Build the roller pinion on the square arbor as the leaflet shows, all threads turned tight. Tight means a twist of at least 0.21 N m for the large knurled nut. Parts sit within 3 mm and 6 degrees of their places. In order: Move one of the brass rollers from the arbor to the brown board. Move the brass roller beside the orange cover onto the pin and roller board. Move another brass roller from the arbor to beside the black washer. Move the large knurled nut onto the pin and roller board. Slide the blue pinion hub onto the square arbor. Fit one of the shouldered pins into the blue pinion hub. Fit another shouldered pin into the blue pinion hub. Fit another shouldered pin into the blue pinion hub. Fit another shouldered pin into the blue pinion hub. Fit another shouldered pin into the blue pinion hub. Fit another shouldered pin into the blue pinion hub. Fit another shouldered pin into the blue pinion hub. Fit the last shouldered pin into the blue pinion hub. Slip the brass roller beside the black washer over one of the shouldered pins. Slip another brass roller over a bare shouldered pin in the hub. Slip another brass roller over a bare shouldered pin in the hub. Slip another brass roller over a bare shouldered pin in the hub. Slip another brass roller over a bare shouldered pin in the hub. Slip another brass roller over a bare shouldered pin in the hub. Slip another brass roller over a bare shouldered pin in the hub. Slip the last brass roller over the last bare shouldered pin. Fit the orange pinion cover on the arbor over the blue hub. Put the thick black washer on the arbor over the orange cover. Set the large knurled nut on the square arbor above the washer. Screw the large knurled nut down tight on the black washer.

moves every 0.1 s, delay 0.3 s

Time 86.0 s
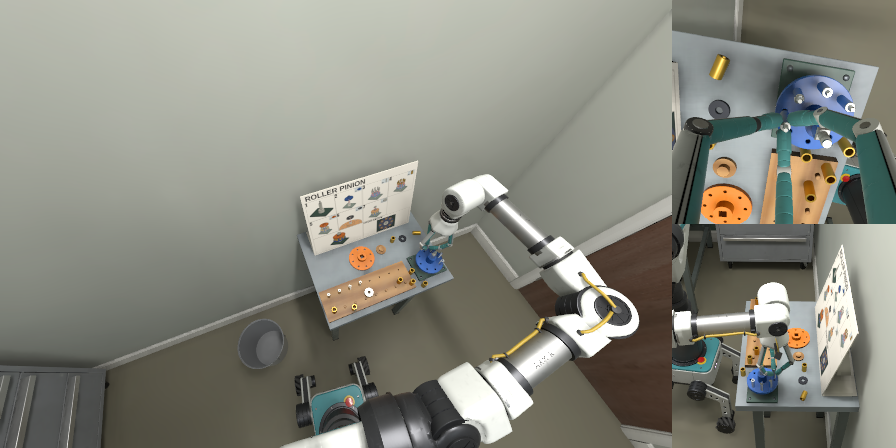C559 R582707353500600500502500400006t500492699i509505699m491505699e632635279

R498503498
R499505498
R499506498
R500506498
R499505499
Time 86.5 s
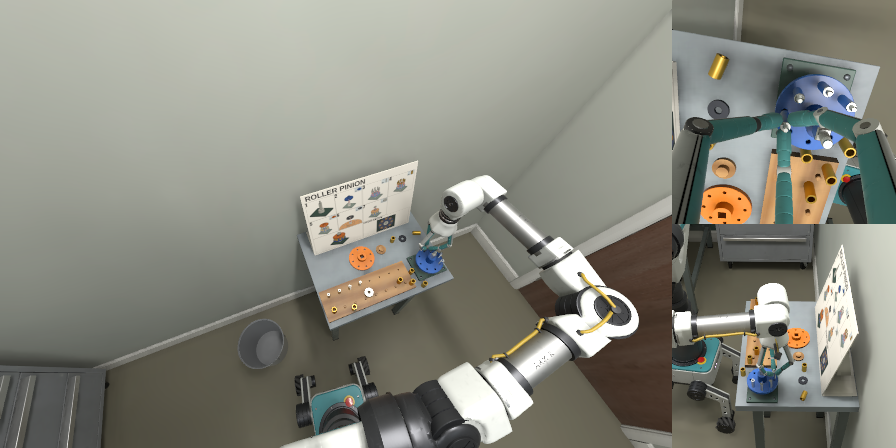C559 R582708353500600500502500400006t500492699i509506699m491505699e632635279

R499503499
hold
hold
hold
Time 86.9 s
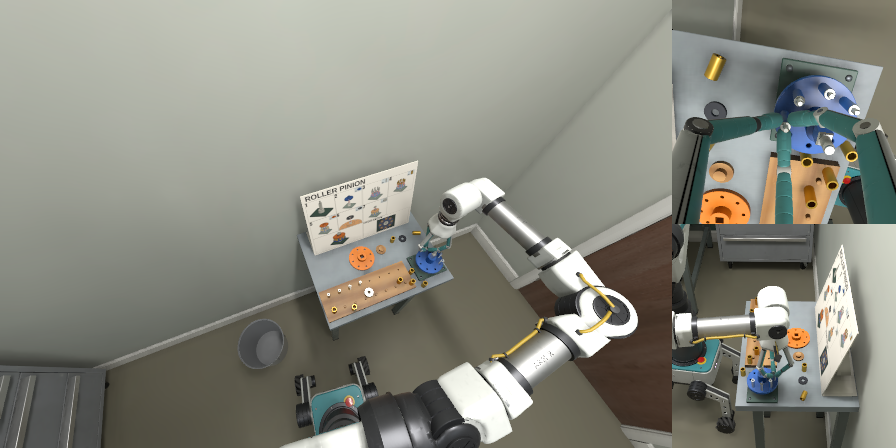C559 R582710353500600500502500400006t500492699i509506699m491505699e632636279

Rt500503499i495498498m505497498
Rt500501500i500500501m500500501
R499497499t500499500i501500500m499501500
R499496499t500498500i501501500m499501500
R499488499t500497500i502501499m498501499e500502501
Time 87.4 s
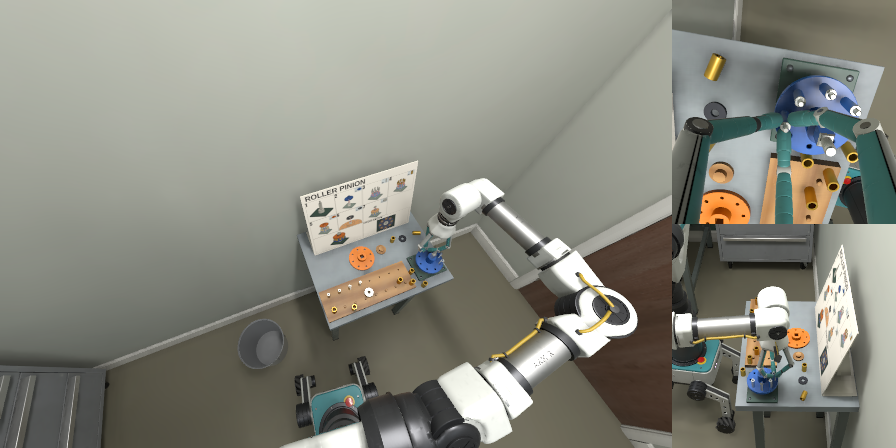C559 R582710353500600500502500400008t500491699i509506699m491505700e632636279

R498479498500501500500t500497500
R493464495500504500500t500495500i504502500m496502500
R485456491500507500500t500495500
R470458485500509500500
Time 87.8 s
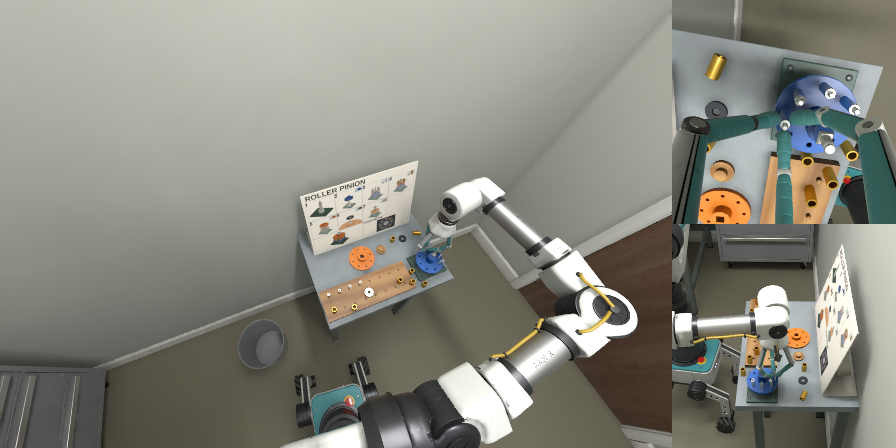C559 R581708353500600500502500400013t500488699i512507699m489507699e632636279

R455470478500511500500
R445489473499513499500e489485512
R441503471499514500500e487488515
R439512470499514500500e485490518
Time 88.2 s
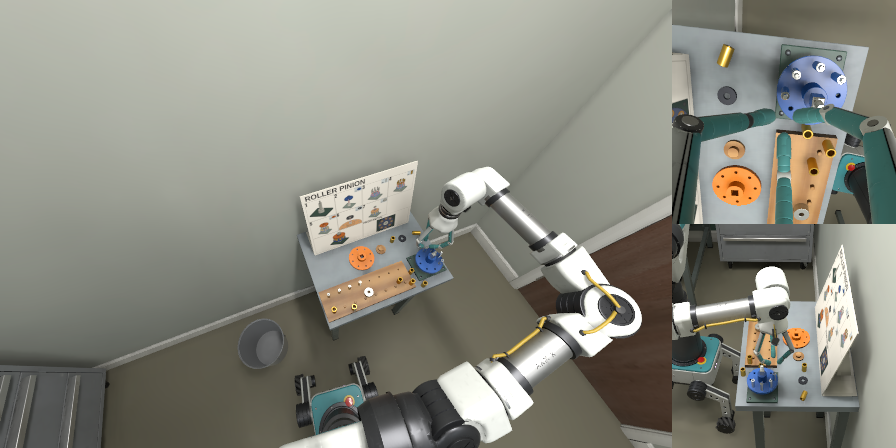C559 R574695350499600501493501400021t500483699i515509699m486508700e630631280

R439516470500514500500
R439516470500515500500
R439517470500515501500
R440517470500514501500e474485524
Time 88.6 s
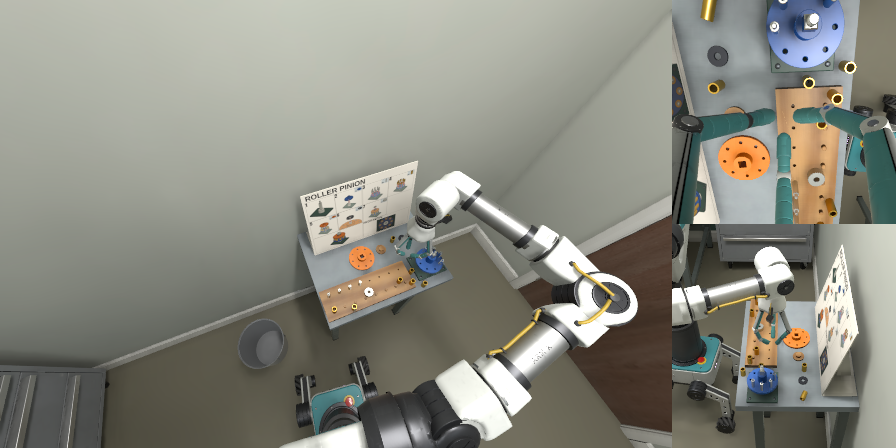C559 R555698340501600500477500403021t500483699i515509699m485508700e625626286

R440517470500513501500e469486527
R442517471500512501500e465487528
R446517473500510501500e465489527
R459518478500507501500e472493521
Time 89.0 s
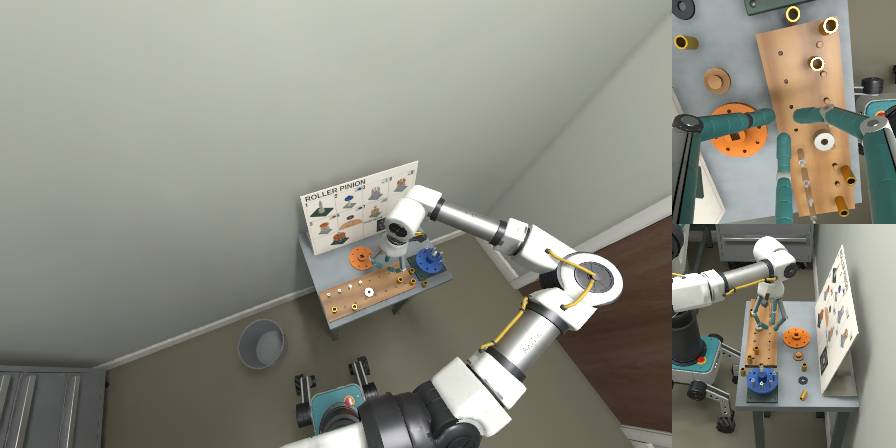C559 R536704331501600500462501407021t500483699i515509699m485508700e616619294

R472517485499505501500
R485512492
hold
hold
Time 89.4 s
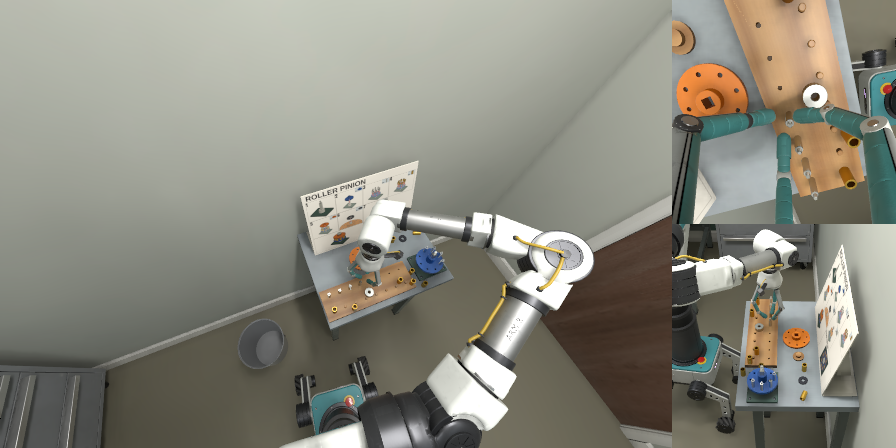C559 R522710324501600500454501411021t500483699i515509699m485508700e605615302

hold
hold
R500505499
R500512498
R500517498
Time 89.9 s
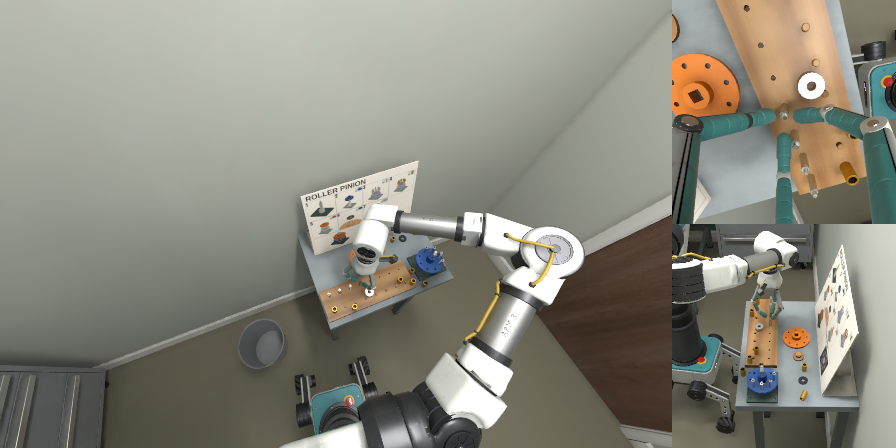C559 R520712323500600499452500412021t500483699i515509699m485508700e604616303

R500517498
R499512499
R500506499501500500500
hold
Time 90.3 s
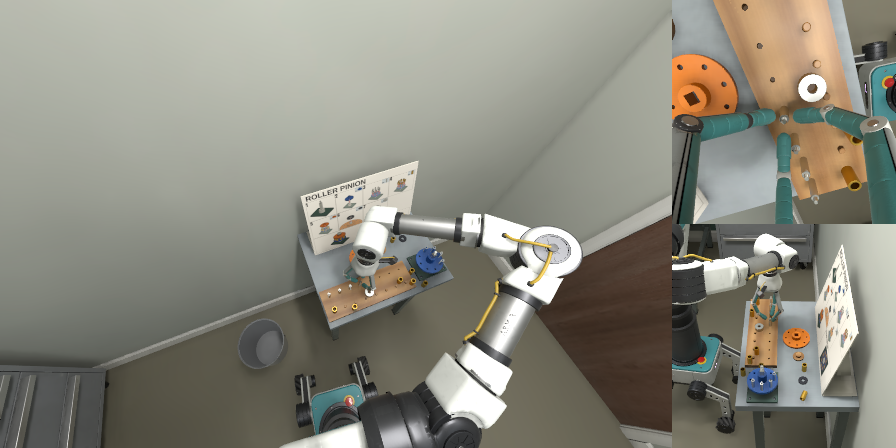C559 R521716323500600499453499412021t500483699i515509699m485508700e603617304

hold
hold
R499499499t500502500i499499500m503499500
Rt500504500i497498500m505498500
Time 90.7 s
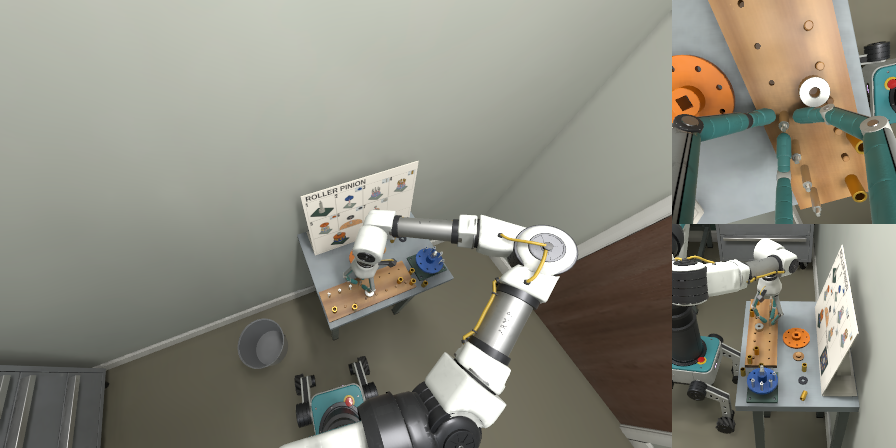C559 R521718323500600500453500412021t500483699i515509699m485508700e603617304

Rt500504500m504497500
Rt500504500i497498500m504497500
Rt500504500i497498500m504497500
Rt500504500i497498500m505498500
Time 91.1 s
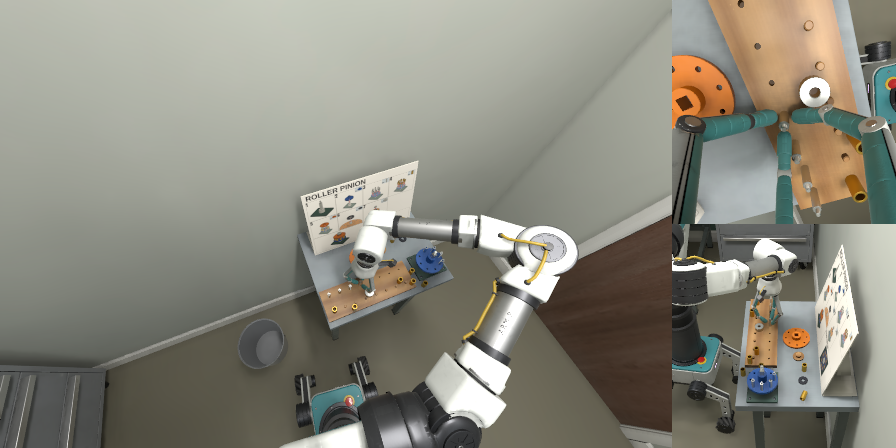C559 R521718323500600500453500412014t500487699i512507699m490506700e603617304

Rt500499500i496498500m501500500
Rt500503499i496497499m505497498
Rt500508497i491495496m510494495
Rt500507498i494497497m508496496
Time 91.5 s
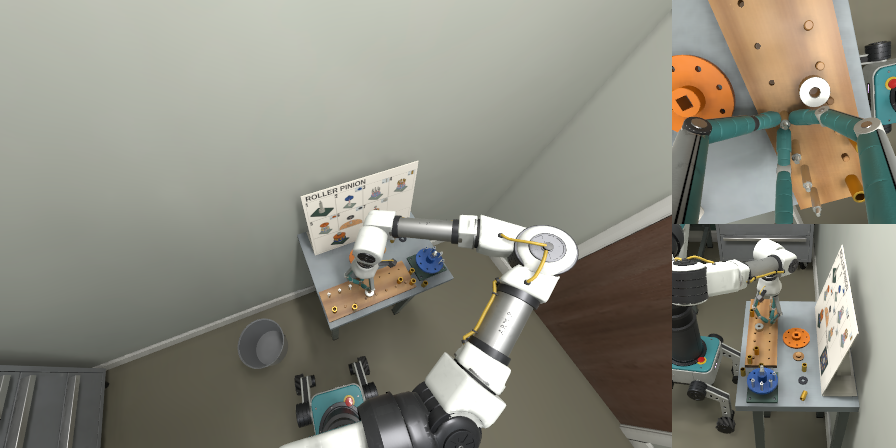C559 R521718323500600500453500412009t500489700i510506700m492505700e603617304

R499497499t500505498m507496497
R499489499
R502479499500499500500i493496497e508499493
R513469501500498500500e519501485
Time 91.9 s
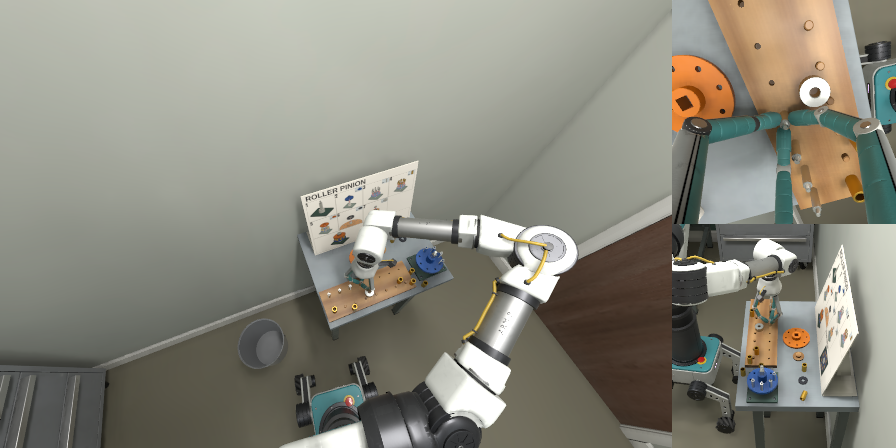C559 R521718323500600500453500412007t500491699i510506699m493504699e603617304

R527464503500497500500
R542468507500496500500
R554476508500496500500
R561484509500495499500
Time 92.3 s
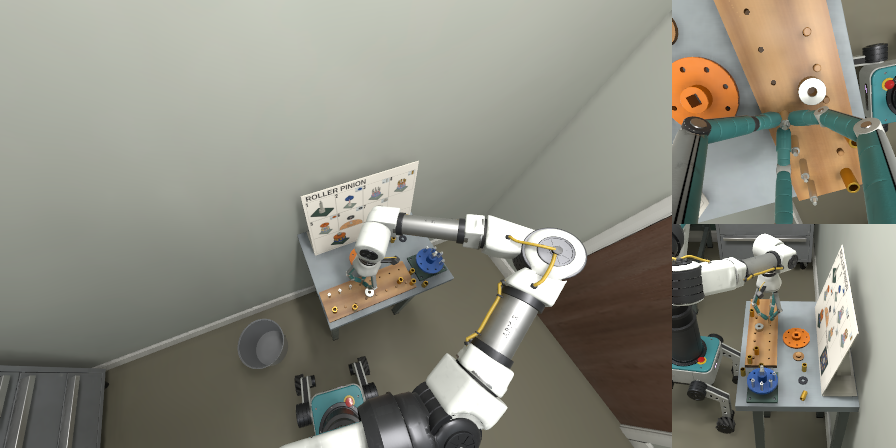C559 R524710323500600500454500411007t500490699i510506699m493504699e608617300

R564489510500494499500e546534462
R564491509500494499500t500505498m508496497
R565493510500494499500t500506498i492495497m509495497
R565493510500494499500t500507498i491494496m510495496
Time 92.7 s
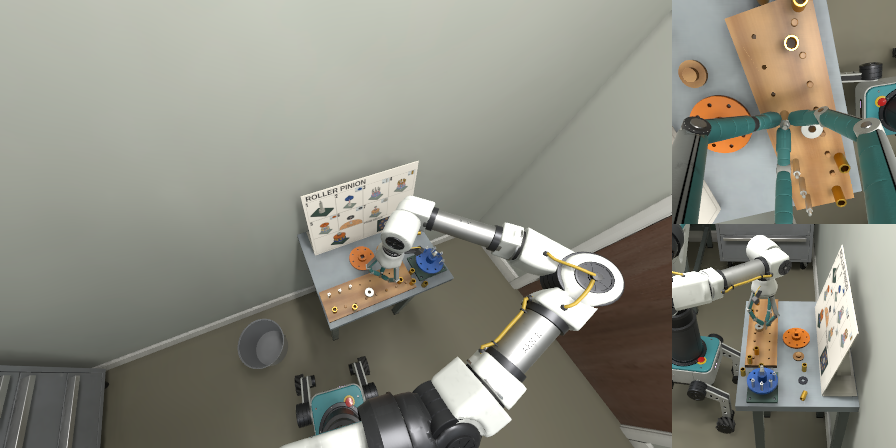C559 R542704327499600500459500409007t500490699i510506699m493504699e622623288

R565493510500494499500
R564493510500494499500
R564494510500494499500
R561500509500495499500
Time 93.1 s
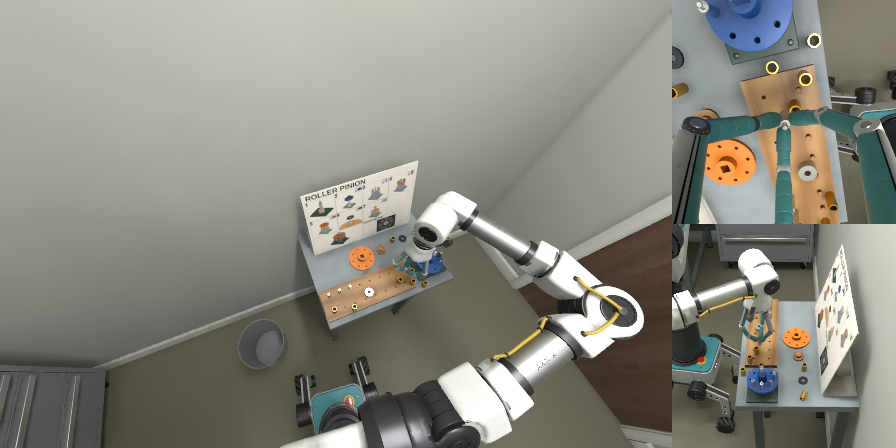C559 R563702331499600500465500406006t500491699i510505699m493504699e634635276

R555506508500496499500
R539514505
R522517503
R508514500
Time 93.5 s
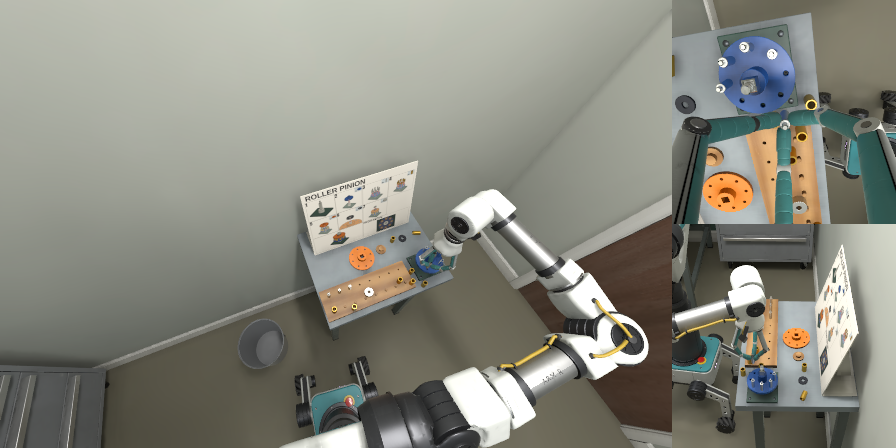C559 R583702335499600500471500404006t500491699i510505699m493504699e639646267

hold
hold
hold
R499499499
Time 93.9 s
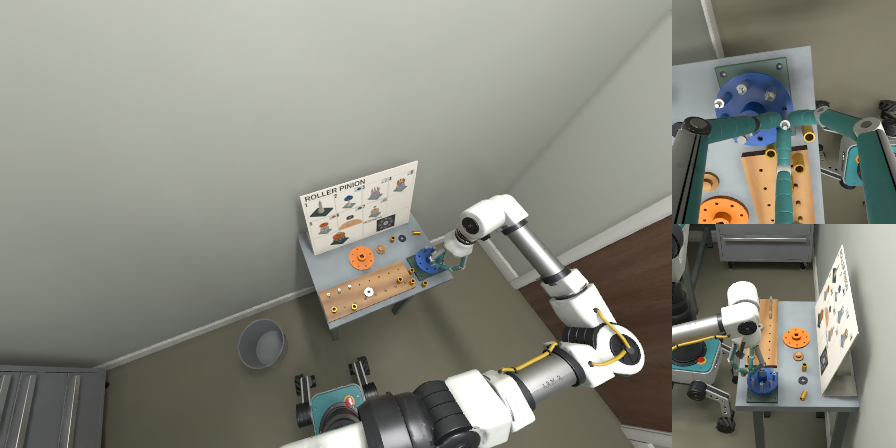C559 R589706335499600500472500404006t500491699i510505699m493504699e640650264

hold
R499500499
R499501500
R499503500
R499505500
R499506500
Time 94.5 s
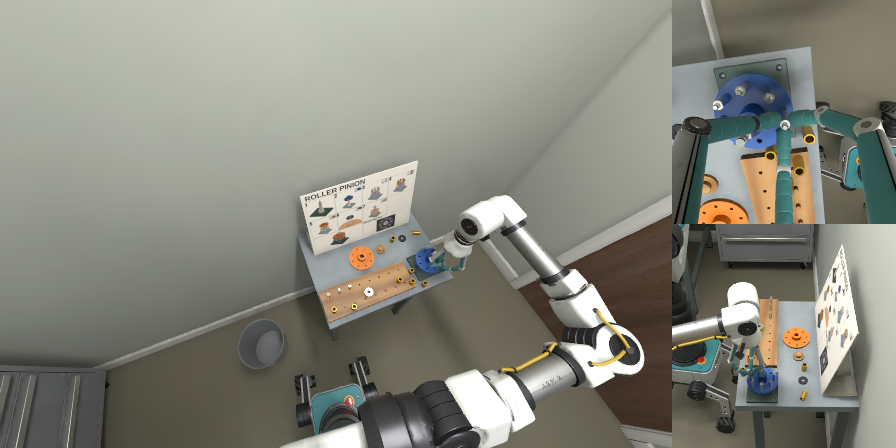C559 R589707336500600500472500404006t500491699i510505699m493504699e640650264

R499506499
R499506499
hold
hold
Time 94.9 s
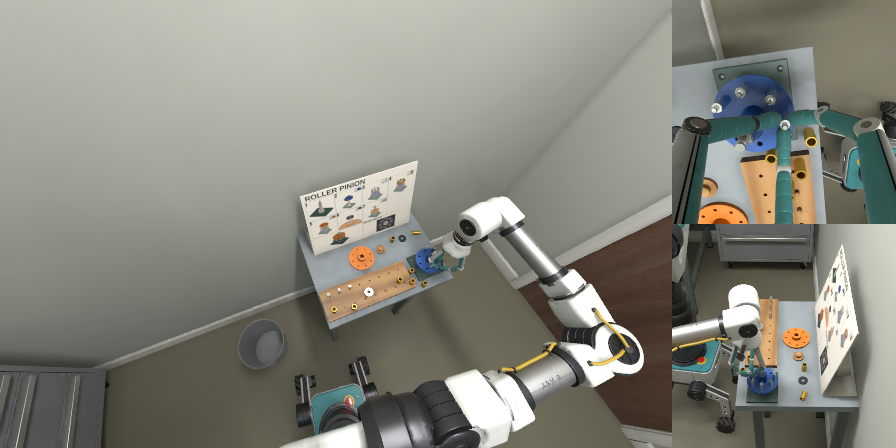C559 R589709336500600500472500404006t500491699i510505699m493504699e640650264

hold
hold
Rt500503499i495497498m505497498
R499498499t500499500i500500501m500500501
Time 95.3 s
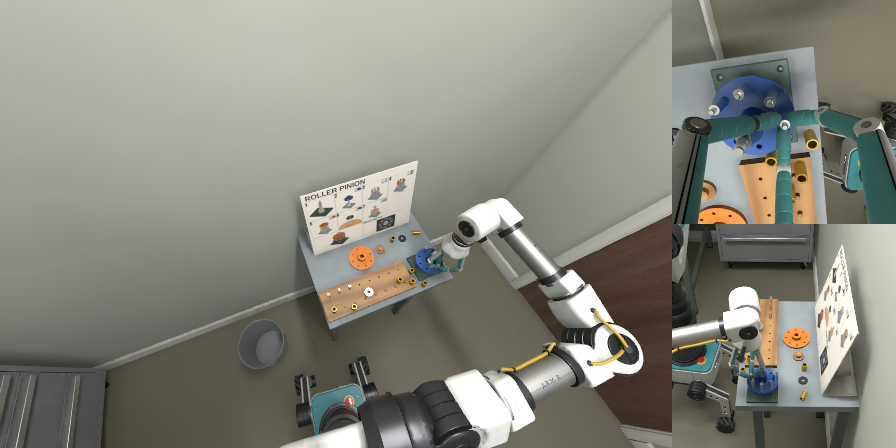C559 R589710336500600500472500404006t500491699i510505699m493504699e640650264

Ri501500500m499501500
R499496499t500499500i501501500m499501500
R499489499t500498500i502501499m498501499
R497479498t500497500i502501500m498501500
R488467496500502500500t500496500i503502500m495503500
R476461494500504500500t500496500
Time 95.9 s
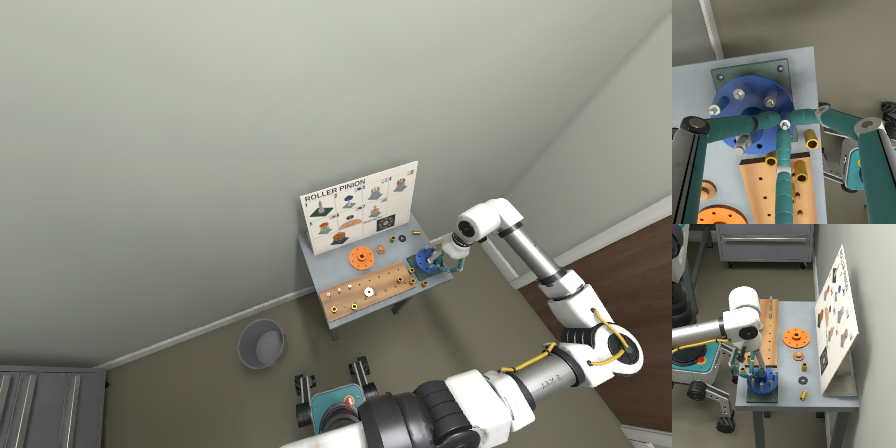C559 R589710336500600500472500404010t500489699i512507699m491505700e640650264

R459465491500506500500e491473518
R445476488500507499500e487469523
R436489486500508500500m499501500e484469526
R433498485500509500500e480469529
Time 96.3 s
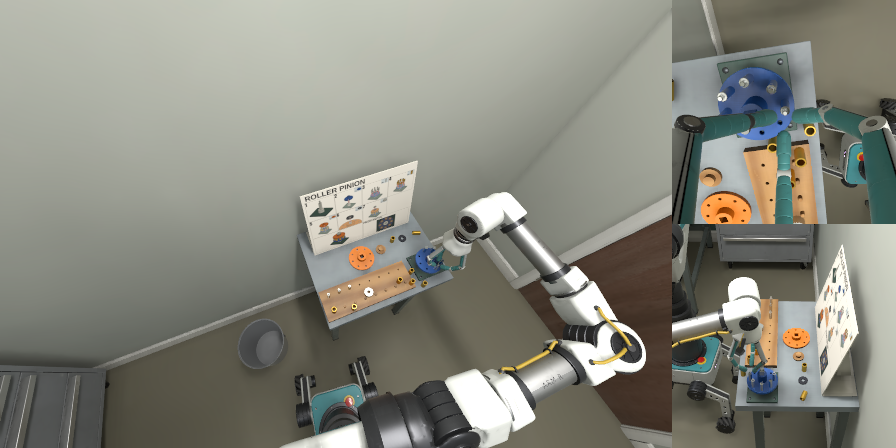C559 R584701335500600500469500405020t500484699i515508699m486508699e639644267

R432502485500510501500
R432504484500510501500
R432504485500510501500
R432504485500510501500
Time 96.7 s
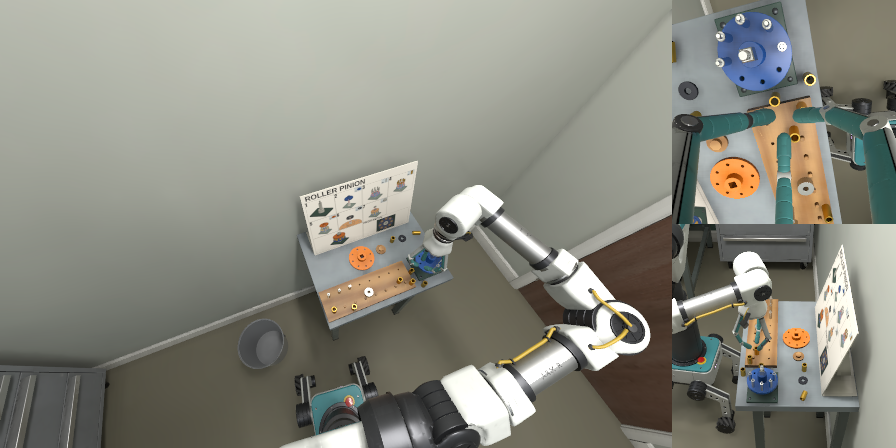C559 R565697331501600500461501408021t500483699i515509699m485509700e632632277

R432504485500510501500e461470535
R432505485500509501500e457473536
R433506485500509501500e453477536
R434509485500508501500
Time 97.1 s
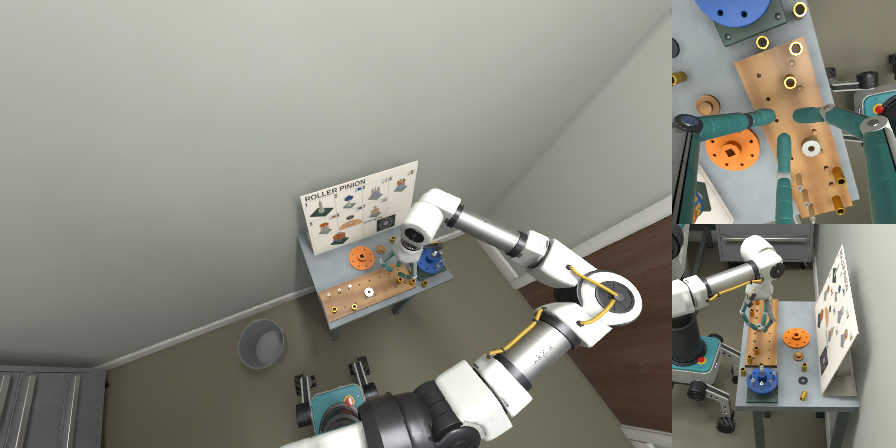C559 R544698326501600500451501413021t500483699i515509699m485509700e620620288

R439516486500508501500
R448524488500506501500
R464528491500505501500
R480527494e484509516
